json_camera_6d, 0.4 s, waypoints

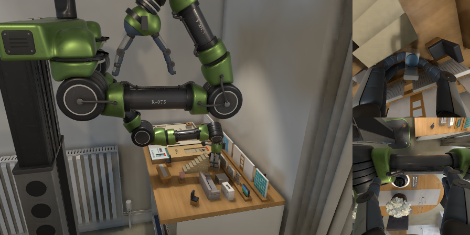R -84 -127 699, -1 93 37, 97 -8 21, 126, tips 0 -75 146, 12 74 147, -12 74 147. L 211 250 1415, -1 93 38, 39 -34 85, 21, tips 0 20 145, 12 -18 147, -12 -18 147. Base. Camera 1636, 1 -93 -37
{"right": {"position": [-0.084, -0.127, 0.699], "rotation": [-0.225, -0.365, 0.903, 0.974, -0.075, 0.212], "gripper": 0.126, "thumb": [0.000, -0.075, 0.146], "index": [0.012, 0.074, 0.147], "middle": [-0.012, 0.074, 0.147]}, "left": {"position": [0.211, 0.250, 1.415], "rotation": [-0.921, -0.155, 0.358, 0.390, -0.345, 0.854], "gripper": 0.021, "thumb": [0.000, 0.020, 0.145], "index": [0.012, -0.018, 0.147], "middle": [-0.012, -0.018, 0.147]}, "base": [0.000, 0.000, 0.000]}

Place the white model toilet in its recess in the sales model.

{"right": {"position": [-0.085, -0.127, 0.699], "rotation": [-0.225, -0.365, 0.903, 0.974, -0.077, 0.212], "gripper": 0.126, "thumb": [0.000, -0.075, 0.146], "index": [0.012, 0.074, 0.147], "middle": [-0.012, 0.074, 0.147]}, "left": {"position": [0.211, 0.212, 1.400], "rotation": [-0.921, -0.148, 0.361, 0.390, -0.341, 0.855], "gripper": 0.006, "thumb": [0.000, 0.008, 0.141], "index": [0.012, -0.008, 0.143], "middle": [-0.012, -0.008, 0.143]}, "base": [-0.001, 0.000, 0.000]}
